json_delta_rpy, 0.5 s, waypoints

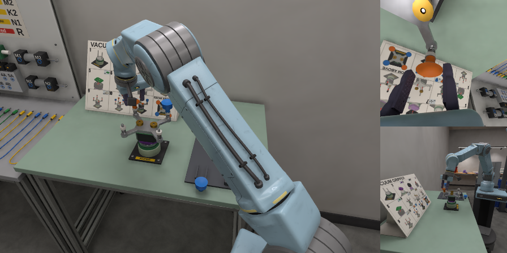R 664 -282 183, 18 -11 -98, 49 87 0, 47. Base. Camera 149 261 651, 35 -70 -62, -89 -46 2

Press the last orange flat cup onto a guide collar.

{"arm": {"position": {"x": -64.1, "y": -13.3, "z": 58.2}, "rotation": {"roll": -0.1, "pitch": 0.2, "yaw": 0.5}, "grip": 0.72}}
